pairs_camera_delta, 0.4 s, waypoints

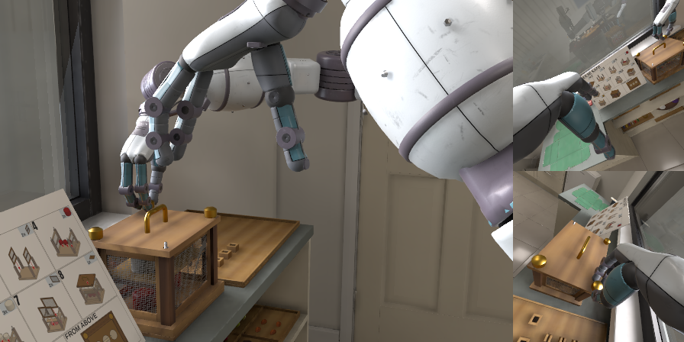R -224 58 1314, 2 96 27, -43 25 -87, 17, tips 21 39 153, 34 77 155, 9 76 154. L -26 -21 678, 0 98 22, 94 8 -32, 119, tips 21 14 152, 30 -130 154, 6 -130 154. Base. Camera 543, 0 -97 -23

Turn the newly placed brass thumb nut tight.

R: position x=+2 y=-1 z=-1 rotation rx=-0.7 ry=+32.2 rz=+8.1 grip=-14 thumb thumb_x=+2 thumb_y=+9 thumb_z=-2 index index_x=-1 index_y=-5 index_z=-1 middle middle_x=+0 middle_y=-3 middle_z=-2 | L: position x=+0 y=+0 z=+0 | base forward=+0 left=+0 turn_left=+0.0
